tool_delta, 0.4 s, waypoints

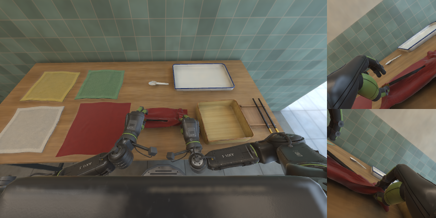R 95 553 283, -10 70 71, -1 -71 70, 3, tips 18 31 126, 25 49 125, 6 48 125, -10 43 56, -22 42 51. L -94 515 280, 12 80 59, -9 60 -79, 30, tips 15 -24 124, 24 -69 125, 6 -70 125, -10 -40 66, -21 -39 59. Base. Head 0 57. Camera 586, 0 84 54, 100 0 0

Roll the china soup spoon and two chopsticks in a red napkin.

R500500500500500500497t498516495i497492497m500496498r500500500l501499501 L503501511500501501501t500500500i500500500m500500501r500500500l500500499 B500500500
